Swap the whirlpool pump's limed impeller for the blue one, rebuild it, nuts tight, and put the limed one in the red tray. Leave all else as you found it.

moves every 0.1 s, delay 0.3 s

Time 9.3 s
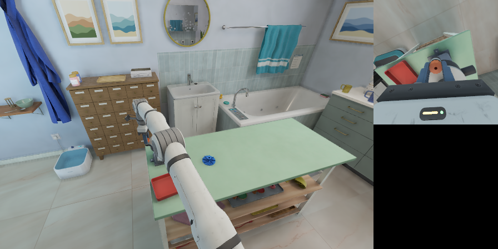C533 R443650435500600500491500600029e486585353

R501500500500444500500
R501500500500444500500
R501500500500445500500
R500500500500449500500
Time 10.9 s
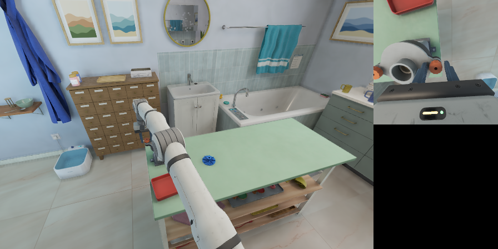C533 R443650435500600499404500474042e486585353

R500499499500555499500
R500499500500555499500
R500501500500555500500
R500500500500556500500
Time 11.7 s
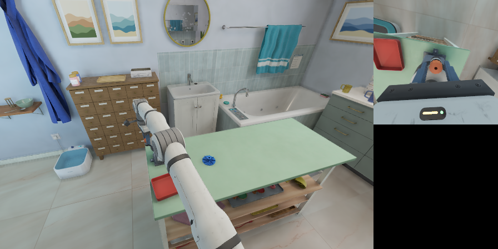C533 R443650435500600499466501594042e486586353

R500499500500555500500
R501499500500555500500
R500500500500555500500
R500499499500555500500
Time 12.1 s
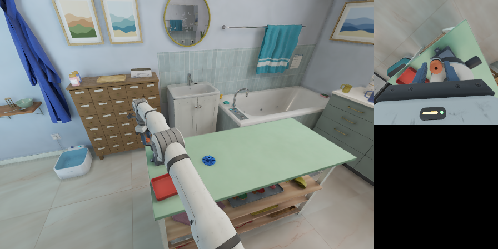C533 R443650435501600499537500593042e486586353

R500500500500555499500
R500500500500556499500
R500500500500556500500
R500499500500555500500
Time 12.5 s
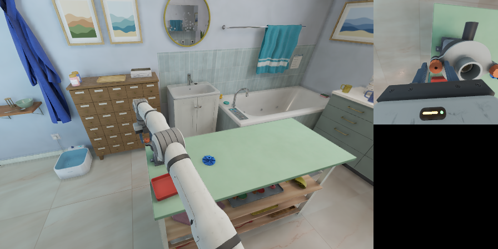C533 R443650435500600499597500525042e486586353

R500499499500555500500
R500500500500555500500
R500499500501555500500
R501500500500555499500
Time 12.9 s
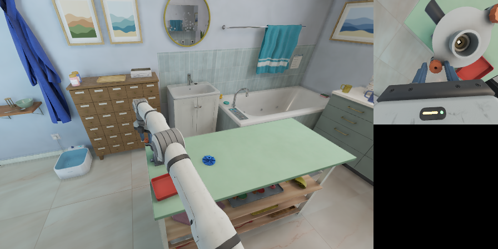C533 R443650435501600499589499454042e486586353

R500500499500555499500
R500500500500555500500
R500499500501555500500
R500499500500556500500
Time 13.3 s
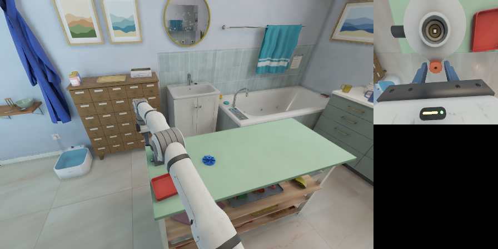C533 R443650435501600499525499403042e486586353

R500500499500552500500
R500500500500532500500
R500499500500511500500
hold
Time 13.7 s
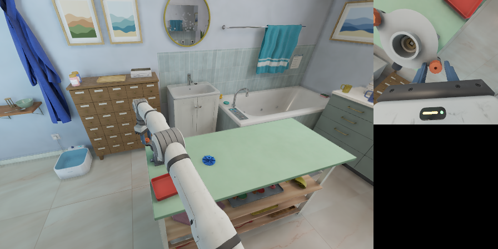C533 R443650435500600499445500416042e486586353

hold
R500500499500500500460
R500500499500500500460
R500499500500500500460
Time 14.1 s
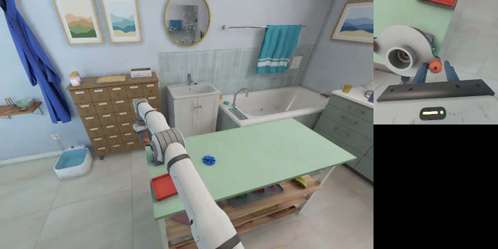C533 R443650435500600499424500435042e486586353

R500499500500500500463
hold
hold
R500499500500496500500
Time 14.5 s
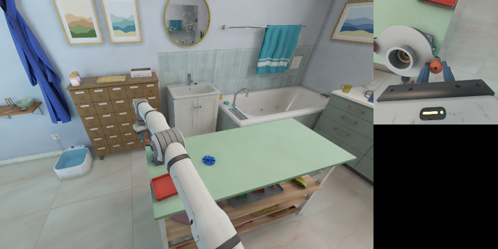C533 R443650435500600499423500436029e486586353

R500499500500476500500
R500499500500456500500
R500499500500447500500
R500499499500445500500
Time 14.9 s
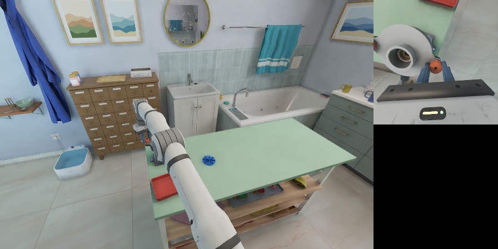C533 R443650435501600499434500425029e486586353

R500499499500445501500
R500499499500445501500
R500499499500444501500
R500499499500444501500
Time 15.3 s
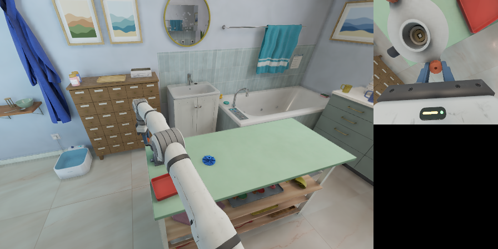C533 R443650435501600499499499400029e486586353

R500499499499445501500
R500499499499445501500
R500499499499445501500
R500499499499445501500
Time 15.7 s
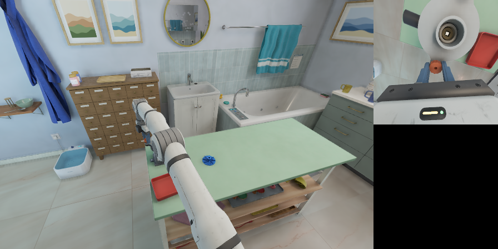C533 R443650435501600500580499441029e486586353

R500499499499445501500
R500499499499444501500
R500499499499444501500
R500499499498445500500
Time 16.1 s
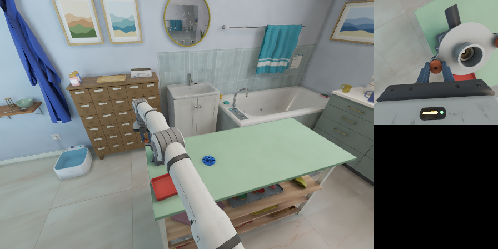C533 R443650435501600500600499509029e486585352

R500499499498445500500
R500499499499445500500
R500499499499445500500
R500499499498445500500
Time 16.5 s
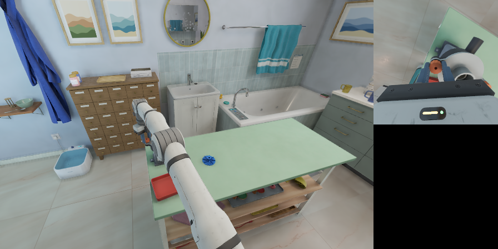C533 R443650435501600500560499580029e485585353

R500499499498444500500
R500499499499444500500
R500499499499445500500
R500499499499445499500
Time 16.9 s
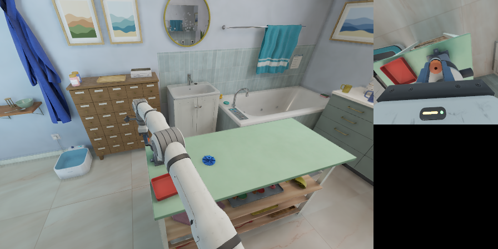C533 R443650435500600501481499598029e486585353

R500499499499445499500
R500499499499445499500
R500499500499444499500
R500499500499448499500
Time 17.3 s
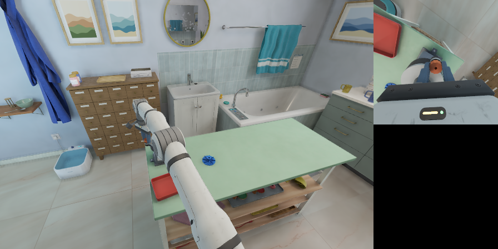C533 R443650435500600500409500542029e486584352

R500499500500468499500
R500499500500489499500
hold
R500499500500500499500
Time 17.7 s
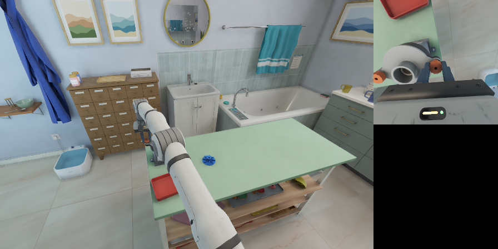C533 R443650435500600500403500477029e486585353

hold
R500499500500500499514
hold
hold
hold
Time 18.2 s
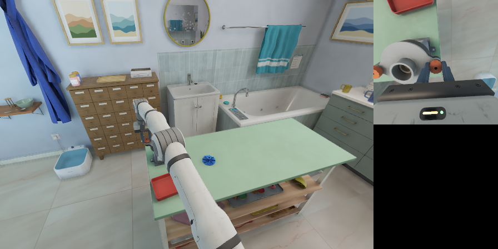C533 R443650435500600499404500473029e486585353

R500500499500505500500
R500500499500524500500
R501500499500544500500
R501500500500553499500
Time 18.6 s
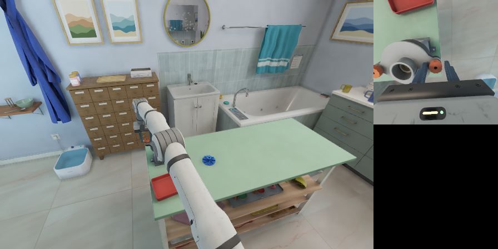C533 R443650435500600499403500475043e486586353

R500499500500555499500
R499500500500555500500
R500500500500555500500
R501499499500555500500
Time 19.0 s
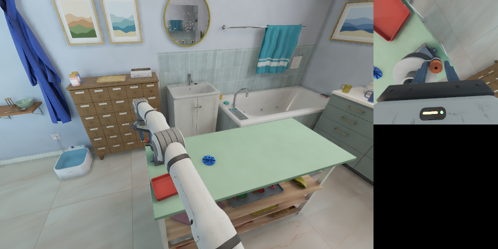C533 R443650435501600499407501537043e486585353

R500500499500555500500
R500499500500556500500
R500500500500556499500
R500500500500555499500
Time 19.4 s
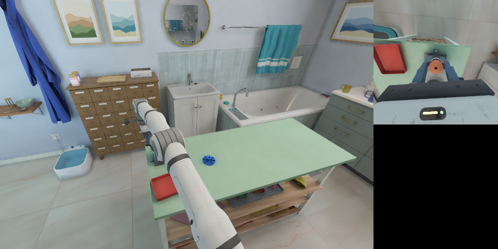C533 R443650435500600499465501594043e486585353

R500500499500555500500
R501499500500555500500
R501499500500555500500
R500500500500555500500
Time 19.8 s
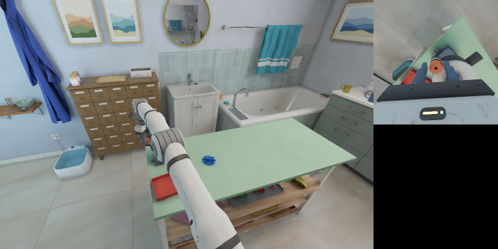C533 R443650435501600499546500589043e486586353

R500500499500555500500
R500500500500555500500
R500499500500556500500
R500499500500556499500
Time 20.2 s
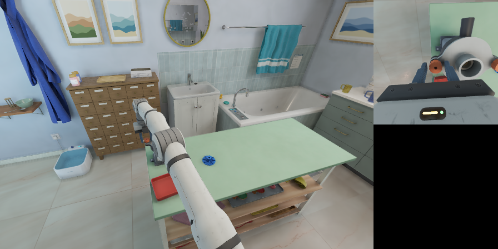C533 R443650435500600499599500515043e486585353

R500499499500555499500
R500500499500555500500
R500500500500555500500
R500500500500555500500
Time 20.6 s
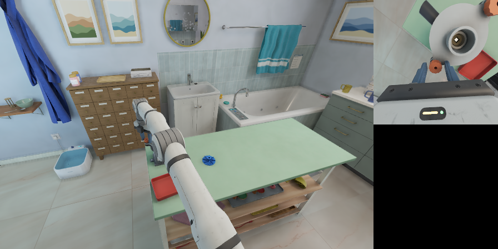C533 R443650435501600499583499445043e486586353

R500500500501555500500
R500499500501555500500
R500499500500555500500
R500500500500555500500
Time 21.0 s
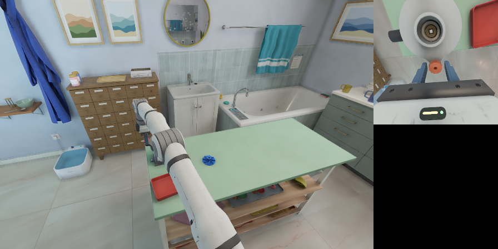C533 R443650435501600499515499401043e486586353

R500500500500552499500
R500499499500532500500
R500500500500511500500
hold
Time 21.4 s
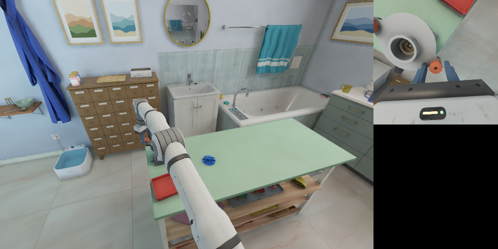C533 R443650435500600500437500422043e486585352

hold
R500500499500500500460
R500500499500500500460
R500499500500500500460
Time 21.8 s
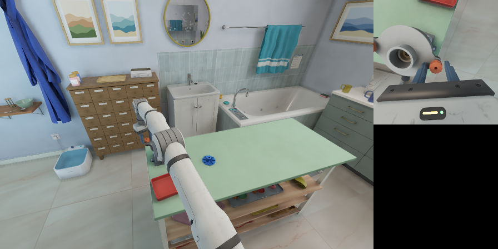C533 R443650435501600499424500435043e486586353

R500499500500500500460
R500500500
hold
R500500500500496500500
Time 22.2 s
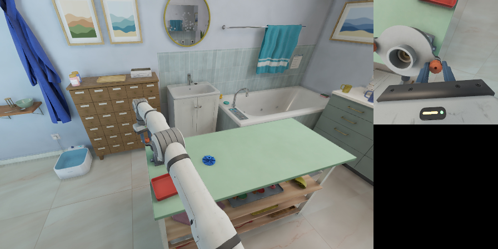C533 R443650435501600499424500435030e486586353

R500500500500477500500
R500500500500456500500
R500500500500446500500
R500500499500445501500
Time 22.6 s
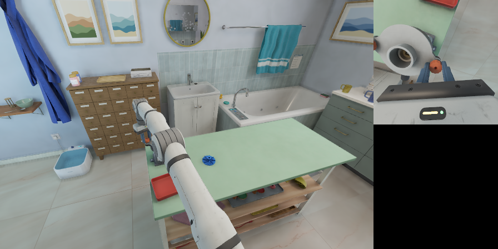C533 R443650435501600499428500430029e486586353

R500500499500445501500
R500500499499445500500
R500500499499445500500
R500500499499445501500
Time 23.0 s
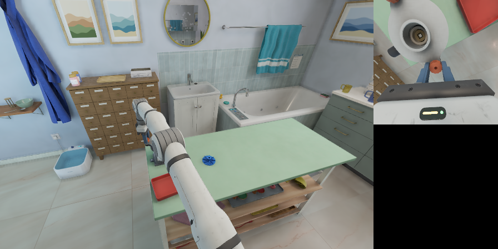C533 R443650435501600500499500400029e486585352

R500500499499444500500
R500500499499444500500
R500500499499445500500
R500500499499445500500
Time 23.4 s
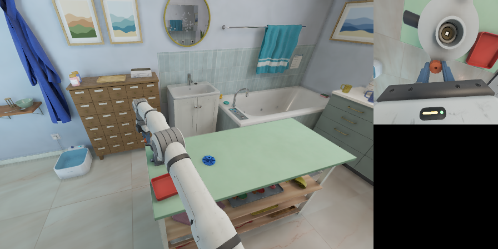C533 R443650435501600500574499432029e486585352

R500500499499445500500
R500500499499445500500
R500500499499444500500
R500500499499444500500
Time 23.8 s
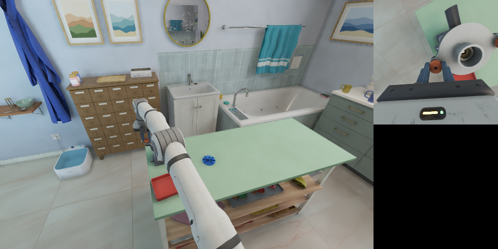C533 R443650435500600500600500510029e486585352

R500500499500445500500
R500500499500445500500
R500500499500445500500
R501500499500445500500
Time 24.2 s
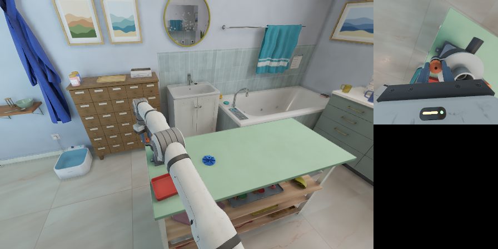C533 R443650435500600500560500580029e486585353

R501500499500445500500
R501500499500444500500
R501500499500444500500
R500500500500445500500
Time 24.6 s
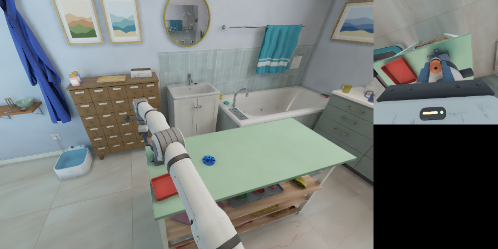C533 R443650435500600500481500598029e486585352

R500500500500445500500
R500500500500445500500
R500500500500445500500
R500500500500448500500
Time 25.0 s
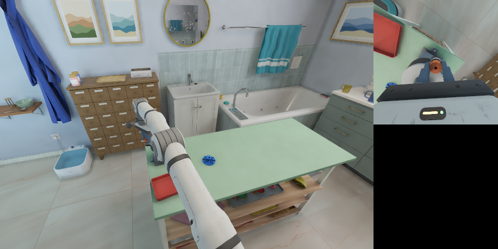C533 R443650435501600499414501551029e486586353

R500500500500467500500
hold
hold
hold
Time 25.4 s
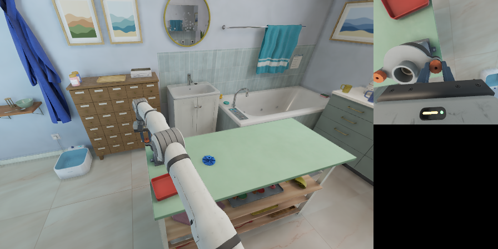C533 R443650435501600500403501477029e486586353

R500500500500500500514
hold
hold
hold
R500499499500513500500
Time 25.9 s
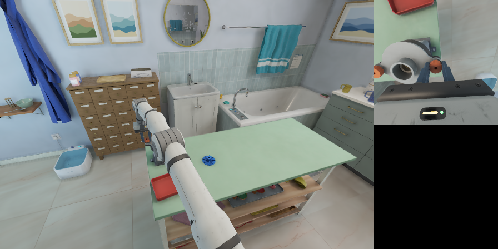C533 R443650435501600500404501473036e486586353

R500500499500535500500
R500500500500550500500
R500500500500554500500
R500500500500555500500
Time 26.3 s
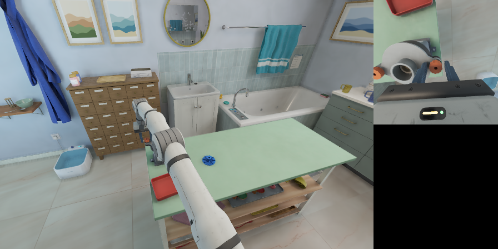C533 R443650435501600499402501481043e486585353

R500499500500555500500
R500499500500555499500
R501500500500555499500
R500500499500555500500
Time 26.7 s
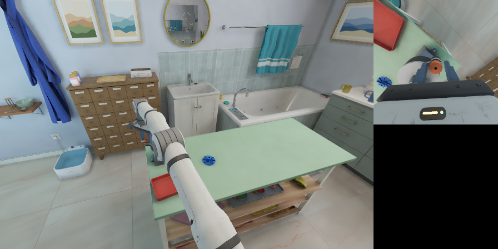C533 R443650435500600499423501564043e486586353

R500499499500555500500
R500499500500555500500
R500500500500556499500
R500500500500556499500
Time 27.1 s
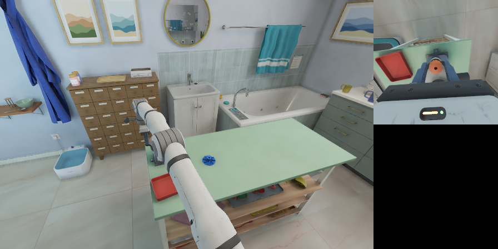C533 R443650435501600499485501599043e486585353

R500500499500555500500
R500500500500555500500
R501499500500555500500
R500500500500555500500
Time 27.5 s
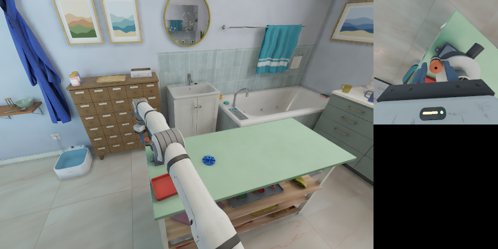C533 R443650435501600499572500570043e486586353

R500499500500555500500
R500500499500555499500
R500500500500555499500
R500499500501555500500
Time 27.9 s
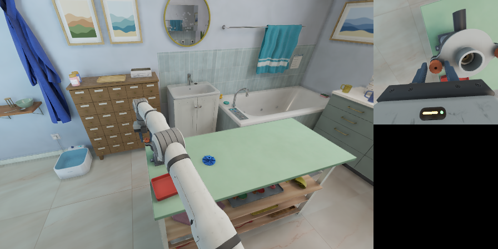C533 R443650435500600499600500494043e486586353

R500499500501555500500
R500499499500556500500
R500501500500556500500
R500500500500555500500
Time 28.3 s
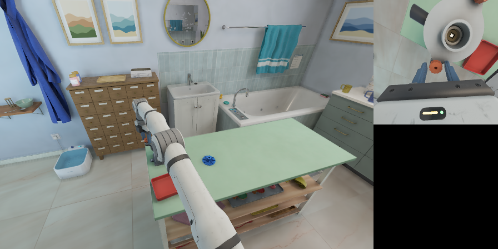C533 R443650435501600499571499429043e486586353

R500499499500555500500
R500499500500555500500
R500500500500555499500
R501500500500543499500
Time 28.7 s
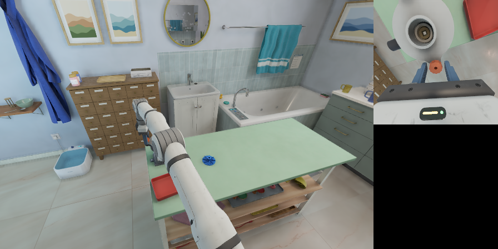C533 R443650435500600499494499400043e486585353

R500500500500521500500
R500499500
hold
hold
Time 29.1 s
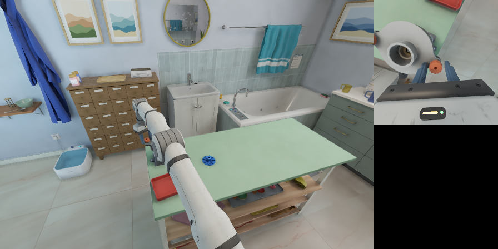C533 R443650435501600499427500432043e486586353

R500500499500499500460
R500500499500500500460
R500499500500500500460
R500499500500500500466
hold
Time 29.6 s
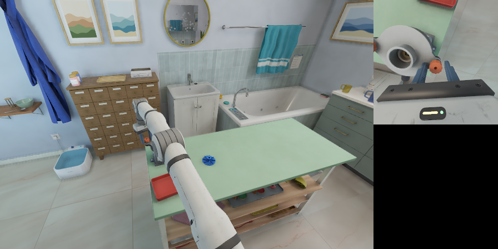C533 R443650435501600499424500435043e486586353

hold
R500499500500487500500
R500499500500465500500
R500499500500450501500
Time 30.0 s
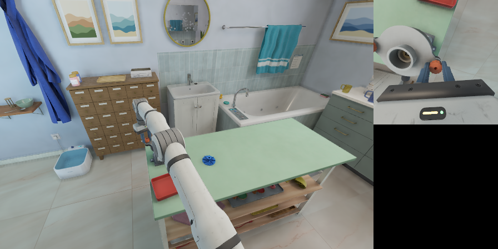C533 R443650435501600499424500435029e486586353

R500499500500446501500
R499499500500445501500
R499499499500445501500
R499499499500445501500
